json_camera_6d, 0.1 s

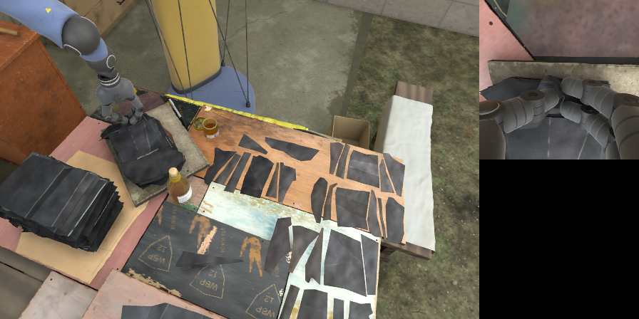R -386 -141 1111, -1 52 85, 89 -39 25, 1, tips 0 -12 171, 15 11 175, -15 12 173. Camera 1651, 0 -52 -85
{"arm": {"position": [-0.386, -0.141, 1.111], "rotation": [-0.458, -0.761, 0.460, 0.889, -0.385, 0.247], "gripper": 0.001, "thumb": [0.000, -0.012, 0.171], "index": [0.015, 0.011, 0.175], "middle": [-0.015, 0.012, 0.173]}}

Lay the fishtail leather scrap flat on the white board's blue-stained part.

{"arm": {"position": [-0.379, -0.143, 1.113], "rotation": [-0.456, -0.791, 0.408, 0.887, -0.367, 0.279], "gripper": 0.000, "thumb": [0.000, 0.003, 0.164], "index": [0.015, -0.004, 0.169], "middle": [-0.015, -0.002, 0.169]}}
